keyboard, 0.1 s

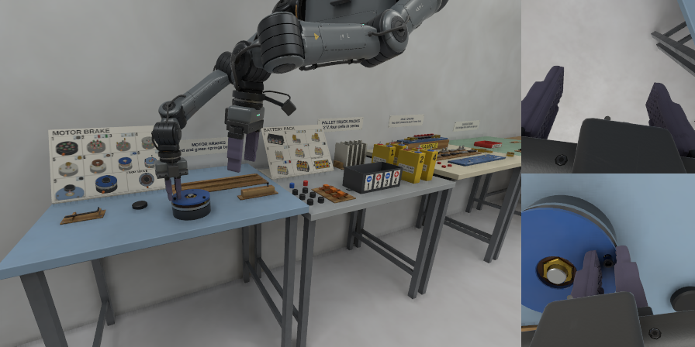R -290 321 757, 0 100 0, -88 -1 -48, 17. L -41 143 545, -11 99 5, 33 -1 94, 82. Base. Camera 1238, 0 31 95, 100 0 0

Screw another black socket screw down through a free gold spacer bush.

R> x10
